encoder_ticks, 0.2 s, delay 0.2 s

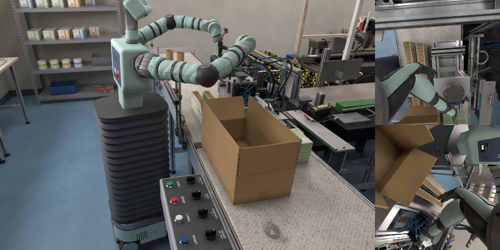R joints 61 79 -37 97 -91 98 30, 485 -288 362, 62 22 -75, -67 66 -35, 81, tips 13 -10 103, 18 89 104, 3 90 105. L joints 110 41 -95 71 -80 69 -28, 609 16 376, 49 -73 -47, 27 -39 88, 81, tips 13 10 103, 18 -89 104, 3 -90 105. Torso joints 316. Base. Camera -284 -1454 780, 34 82 -46, 92 -39 0
2739,2949,1626,3150,1015,3167,2388,81,13,-10,103,18,89,104,3,90,105,3302,2519,965,2858,1143,2838,1727,81,13,10,103,18,-89,104,3,-90,105,316,0,0,2048

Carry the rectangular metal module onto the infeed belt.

2798,2901,1579,3107,973,3196,2193,81,13,-10,103,18,89,104,3,90,105,3302,2519,966,2858,1143,2838,1727,81,13,10,103,18,-89,104,3,-90,105,316,0,0,2048
